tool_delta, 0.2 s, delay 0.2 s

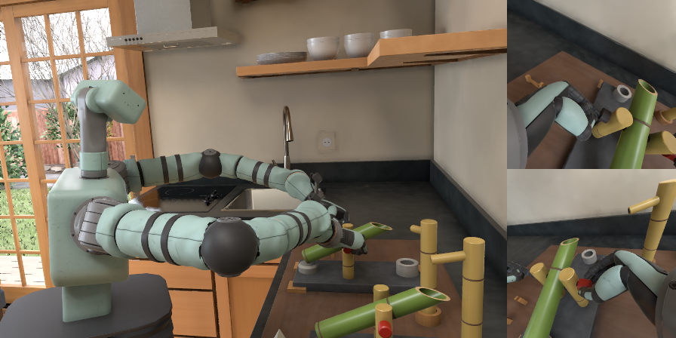R 209 404 1042, 6 59 80, 97 17 -20, 16, tips 13 24 104, 18 51 105, 3 53 105. L 233 414 1186, 19 53 -83, -83 -36 -42, 0, tips 18 -37 67, 14 -40 104, 5 -37 63. Base. Camera 538, -1 18 98, 100 6 0

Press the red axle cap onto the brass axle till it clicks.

R501500503500500500485t500507498i500496499m500497499 L501501502t500500500i499499500m500500500 B500500500
